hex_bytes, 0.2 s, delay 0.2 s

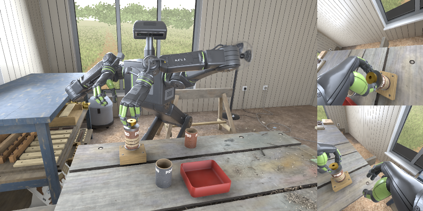R -211 250 772, 40 86 -33, -64 0 -77, 34, tips 15 22 124, 24 72 125, 6 71 125, -10 40 66, -22 39 60. L -97 281 631, 0 100 1, 56 -1 83, 29, tips 14 -24 124, 24 -67 125, 7 -69 126, -10 -43 56, -22 -41 51. Base. Camera 441, 1 33 95, 100 -2 0

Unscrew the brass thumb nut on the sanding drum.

800800800800800800A398008008008008008008008008008008008008008008007FC7F17FD8188092BADCD8127DE7F37F28117FC800800800800800800800800800800800800
